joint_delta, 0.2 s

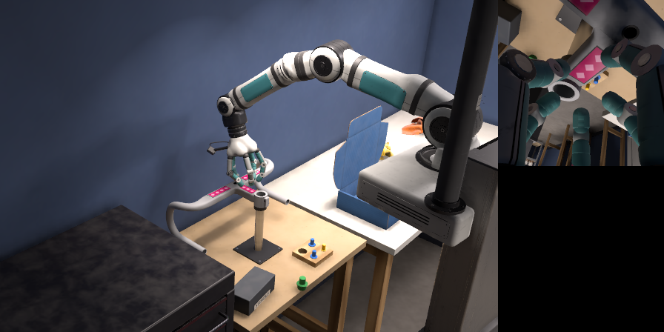R joints -11 72 56 1 71 111, 655 122 252, -34 -5 -94, -16 -98 10, 44, tips 0 -30 147, 41 -13 150, 18 24 146, -17 24 147, -28 -9 146. Torso joints 970. Base. Camera -636 1321 1251, 65 -60 -47, -66 -75 4

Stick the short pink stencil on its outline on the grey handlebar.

R500500499500502500499t500500500i488504497m500500500r500500500l500500500 B500500500
